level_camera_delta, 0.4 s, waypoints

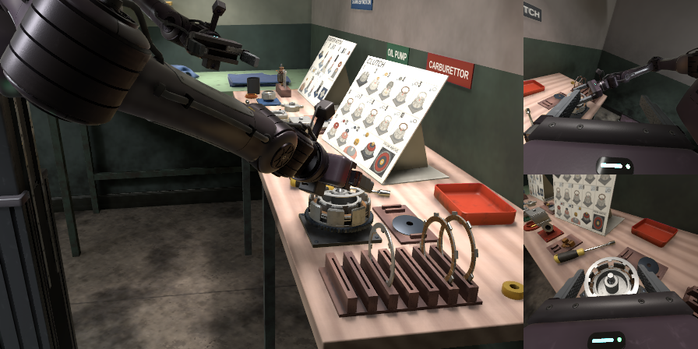R 141 317 797, 53 51 68, 79 0 -61, 97. L -70 117 991, 39 7 -92, -88 -25 -39, 110. Base. Camera 388, 0 36 93, 100 1 0

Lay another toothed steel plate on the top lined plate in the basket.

R500520501498500501491 L500500500500500500500 B500501500
